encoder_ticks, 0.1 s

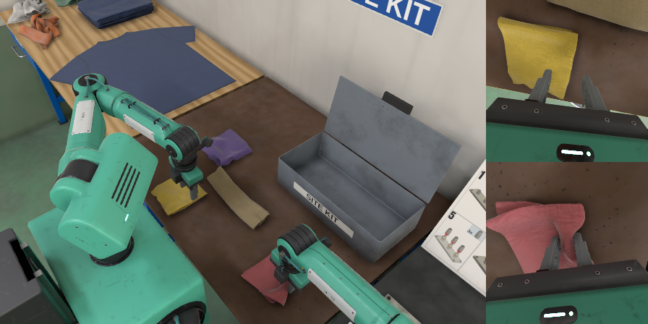R joints 86 45 -95 133 -98 82 -90, 397 -133 14, 0 7 -100, -2 -100 -7, 23. L joints 93 65 -91 144 90 -94 78, 354 262 74, 1 8 -100, -2 -100 -8, 48. Torso joints 512. Base. Camera -7 -480 1012, 43 55 -71, 78 -63 -2
3023,2557,971,3564,939,2983,1021,23,3109,2784,1009,3685,3077,973,2938,48,512,0,0,2048

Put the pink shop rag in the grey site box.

3020,2555,968,3563,935,2982,1023,19,3110,2784,1009,3684,3078,973,2938,48,512,0,0,2048
